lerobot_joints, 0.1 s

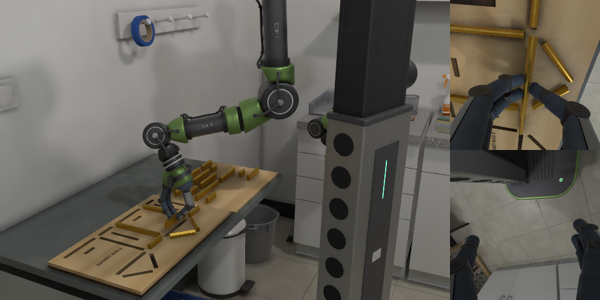R joints 0 -28 84 0 -112 0, 71 -220 805, -28 0 -96, 96 0 -28, 126, tips 0 -75 146, 12 74 147, -12 74 147. L joints 50 -12 91 -16 -109 -31, 226 424 864, 11 3 -99, -93 -35 -11, 3, tips 0 13 143, 12 -8 146, -12 -8 146. Torso joints 827. Base. Camera -803 1182 1484, 70 -64 -32, -68 -73 -1
{"right_j1.pos": 0.0, "right_j2.pos": -28.1, "right_j3.pos": 84.4, "right_j4.pos": -0.1, "right_j5.pos": -112.5, "right_j6.pos": 0.1, "right_grip.pos": 100, "right_thumb_x.pos": 0.0, "right_thumb_y.pos": -74.9, "right_thumb_z.pos": 145.6, "right_index_x.pos": 11.5, "right_index_y.pos": 73.7, "right_index_z.pos": 146.7, "right_middle_x.pos": -11.5, "right_middle_y.pos": 73.7, "right_middle_z.pos": 146.7, "left_j1.pos": 49.6, "left_j2.pos": -11.9, "left_j3.pos": 91.3, "left_j4.pos": -16.3, "left_j5.pos": -109.0, "left_j6.pos": -30.6, "left_grip.pos": 3, "left_thumb_x.pos": 0.0, "left_thumb_y.pos": 12.8, "left_thumb_z.pos": 143.5, "left_index_x.pos": 11.5, "left_index_y.pos": -7.5, "left_index_z.pos": 146.1, "left_middle_x.pos": -11.5, "left_middle_y.pos": -8.0, "left_middle_z.pos": 145.7, "t1.pos": 826.9, "forward.pos": 0.0, "left.pos": 0.0, "turn_left.pos": 0.0}

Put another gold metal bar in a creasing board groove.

{"right_j1.pos": 0.1, "right_j2.pos": -28.1, "right_j3.pos": 84.3, "right_j4.pos": -0.1, "right_j5.pos": -112.5, "right_j6.pos": 0.0, "right_grip.pos": 100, "right_thumb_x.pos": 0.0, "right_thumb_y.pos": -74.8, "right_thumb_z.pos": 145.6, "right_index_x.pos": 11.5, "right_index_y.pos": 73.6, "right_index_z.pos": 146.8, "right_middle_x.pos": -11.5, "right_middle_y.pos": 73.6, "right_middle_z.pos": 146.8, "left_j1.pos": 50.5, "left_j2.pos": -11.0, "left_j3.pos": 90.0, "left_j4.pos": -17.2, "left_j5.pos": -108.5, "left_j6.pos": -31.2, "left_grip.pos": 0, "left_thumb_x.pos": 0.0, "left_thumb_y.pos": -12.6, "left_thumb_z.pos": 128.9, "left_index_x.pos": 11.5, "left_index_y.pos": 13.7, "left_index_z.pos": 134.0, "left_middle_x.pos": -11.5, "left_middle_y.pos": 12.6, "left_middle_z.pos": 134.3, "t1.pos": 826.9, "forward.pos": 0.0, "left.pos": 0.1, "turn_left.pos": 0.0}
